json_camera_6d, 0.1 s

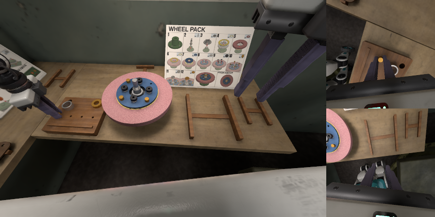R 188 -36 250, 0 59 81, 94 27 -19, 35. L -476 24 525, 0 58 81, -44 -73 52, 17. Base. Head -5 54. Camera 484, 0 -59 -81
{"right": {"position": [0.188, -0.036, 0.250], "rotation": [0.328, -0.766, 0.553, 0.945, 0.266, -0.192], "gripper": 0.035}, "left": {"position": [-0.476, 0.024, 0.525], "rotation": [-0.897, 0.357, -0.259, -0.441, -0.731, 0.520], "gripper": 0.017}, "base": [0.000, 0.000, 0.000], "head": [-0.095, 0.943]}

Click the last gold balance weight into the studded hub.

{"right": {"position": [0.188, -0.036, 0.250], "rotation": [0.328, -0.766, 0.553, 0.945, 0.266, -0.192], "gripper": 0.035}, "left": {"position": [-0.476, 0.024, 0.525], "rotation": [-0.897, 0.356, -0.261, -0.442, -0.729, 0.523], "gripper": 0.000}, "base": [0.000, 0.000, 0.000], "head": [-0.096, 0.943]}
